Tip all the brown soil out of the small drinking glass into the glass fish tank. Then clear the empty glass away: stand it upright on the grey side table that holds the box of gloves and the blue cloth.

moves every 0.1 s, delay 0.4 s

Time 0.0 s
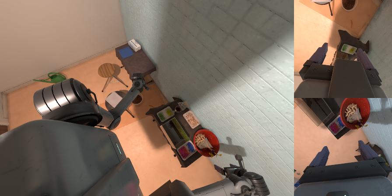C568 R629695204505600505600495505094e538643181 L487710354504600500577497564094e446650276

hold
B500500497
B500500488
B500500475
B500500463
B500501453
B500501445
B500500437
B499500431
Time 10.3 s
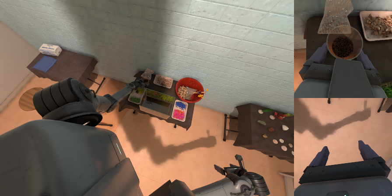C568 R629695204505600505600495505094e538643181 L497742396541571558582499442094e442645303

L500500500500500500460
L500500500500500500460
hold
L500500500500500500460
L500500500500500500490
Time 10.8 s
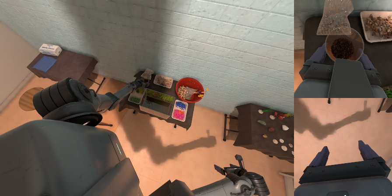C568 R629695204505600505600495505094e538643181 L497743397541571558582500442094e443645304

L500500500500500500490
L500500500500500500490
hold
hold
hold
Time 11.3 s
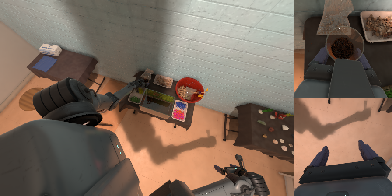C568 R629695204505600505600495505094e538643181 L497743396541571557582499442080e442645304

hold
L500495500
L500488500
L501477498
L501467496
L501459494
L502454491
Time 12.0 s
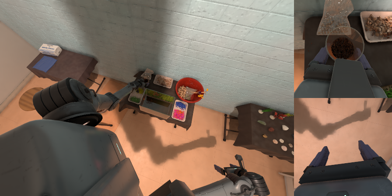C568 R629695204505600505600495505094e538643181 L497742396541571557582499442080e441646302

L504451490
L505450488
L506451486
L508454482
L512458477501501500500
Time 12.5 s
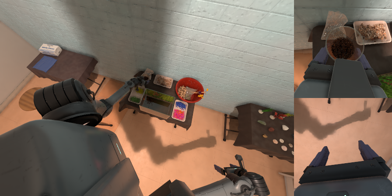C568 R628695204505600505600495505094e538643181 L498718392541571557582499442080e429647290

L516462472
L520471467500503500500
L523481463500505500500
L526490460500507500500
L528496457500509500500
